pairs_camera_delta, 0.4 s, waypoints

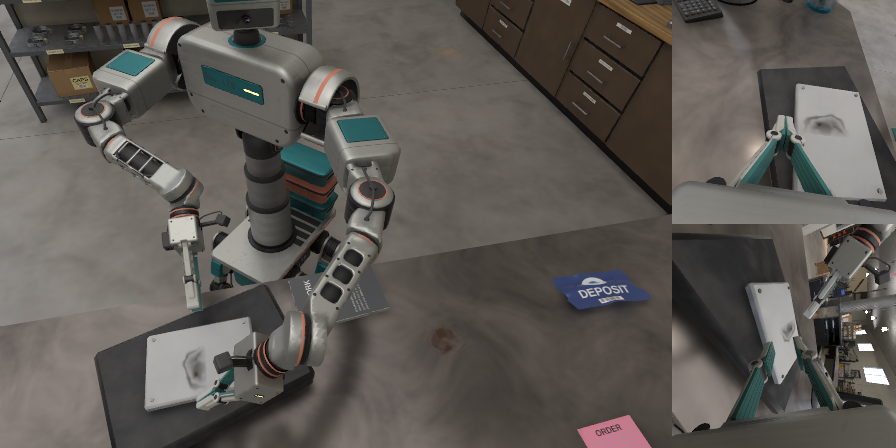R -304 166 953, 20 94 -27, 13 -30 -95, 34. L -240 328 822, -71 55 43, -16 -73 67, 0. Camera 947, 3 -68 -73

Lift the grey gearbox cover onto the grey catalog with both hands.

R: position x=+1 y=+19 z=+9 rotation rx=+0.0 ry=-0.3 rz=-0.4 | L: position x=-1 y=+11 z=+17 grip=+1
